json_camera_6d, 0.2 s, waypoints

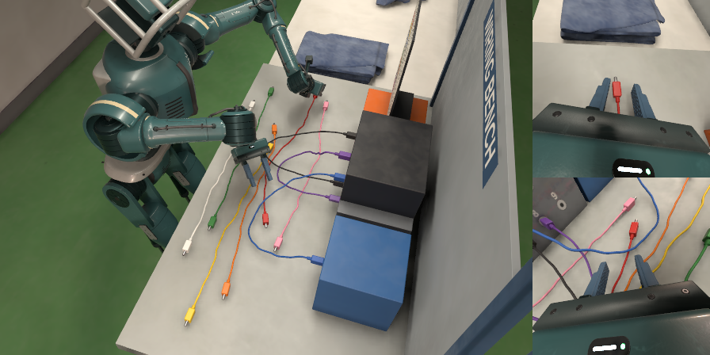R -16 8 1448, 34 94 2, -89 33 -31, 47. L 190 -345 1751, 39 -12 91, 85 42 -31, 38. Base. Camera 1166, 3 -65 -76
{"right": {"position": [-0.016, 0.008, 1.448], "rotation": [0.297, -0.086, -0.951, -0.891, 0.333, -0.308], "gripper": 0.047}, "left": {"position": [0.190, -0.345, 1.751], "rotation": [0.349, -0.899, -0.266, 0.850, 0.422, -0.314], "gripper": 0.038}, "base": [0.000, 0.000, 0.000]}

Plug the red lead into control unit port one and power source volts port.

{"right": {"position": [-0.016, 0.008, 1.448], "rotation": [0.297, -0.086, -0.951, -0.891, 0.333, -0.308], "gripper": 0.047}, "left": {"position": [0.191, -0.344, 1.758], "rotation": [0.349, -0.899, -0.266, 0.850, 0.423, -0.315], "gripper": 0.038}, "base": [0.000, 0.000, 0.000]}
